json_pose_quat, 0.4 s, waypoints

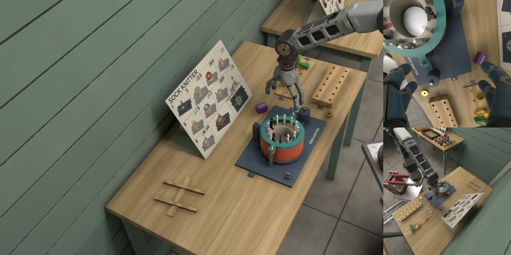R 688 -278 169, 0 0 -100, 62 -79 0, 120, tips 18 -70 147, 18 66 146, -18 66 146, -18 -65 147. Camera 1029 940 1335, 2 -69 -72, -99 8 -10
{"arm": {"position": [0.688, -0.278, 0.169], "rotation": [0.001, 0.945, 0.327, 0.001], "gripper": 0.120, "thumb": [0.018, -0.070, 0.147], "index": [0.018, 0.066, 0.146], "middle": [-0.018, 0.066, 0.146], "ring": [-0.018, -0.065, 0.147]}}

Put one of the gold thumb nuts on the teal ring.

{"arm": {"position": [0.667, -0.362, 0.141], "rotation": [0.001, 0.822, 0.569, -0.002], "gripper": 0.094, "thumb": [0.018, -0.058, 0.147], "index": [0.018, 0.049, 0.146], "middle": [-0.018, 0.049, 0.146], "ring": [-0.018, -0.049, 0.147]}}
